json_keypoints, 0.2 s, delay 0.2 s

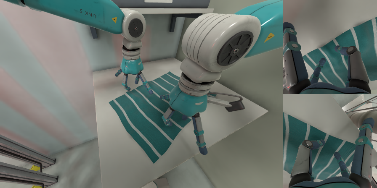R 307 -134 47, 1 -1 -100, -26 97 -1, 38, tips 0 -26 123, 93 0 111, 0 26 123, -95 0 109. L 496 -6 51, 6 3 -100, 75 -66 3, 38, tips 0 26 123, 96 0 109, 0 -26 123, -93 0 112. Base. Head -6 42. Camera 160 -8 298, 74 -8 -67, -10 -99 0
{"right": {"points": [306.5, -133.3, 167.0, 315.0, -162.5, 47.3, 300.0, -106.4, 46.7], "thumb": [0.0, -25.8, 123.0], "index": [92.9, 0.0, 111.5], "middle": [0.0, 25.7, 123.2], "ring": [-95.3, 0.0, 109.4]}, "left": {"points": [488.3, -8.8, 170.7, 517.8, -24.6, 51.9, 474.2, 13.5, 50.1], "thumb": [0.0, 25.8, 123.4], "index": [95.8, 0.0, 108.9], "middle": [0.0, -25.5, 123.0], "ring": [-92.8, 0.0, 111.6]}, "base": [0.0, 0.0, 0.000], "head": [-0.104, 0.734]}

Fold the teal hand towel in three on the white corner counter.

{"right": {"points": [308.3, -138.5, 167.0, 314.1, -168.3, 47.3, 303.7, -111.1, 46.7], "thumb": [0.0, -26.4, 123.0], "index": [97.2, 0.0, 107.4], "middle": [0.0, 25.5, 123.2], "ring": [-96.7, 0.0, 108.1]}, "left": {"points": [494.8, -20.6, 167.7, 524.1, -38.0, 49.1, 482.5, 1.9, 47.0], "thumb": [0.0, 26.0, 123.4], "index": [95.9, 0.0, 108.6], "middle": [0.0, -26.1, 123.0], "ring": [-96.0, 0.0, 107.8]}, "base": [0.1, 0.0, 0.001]}
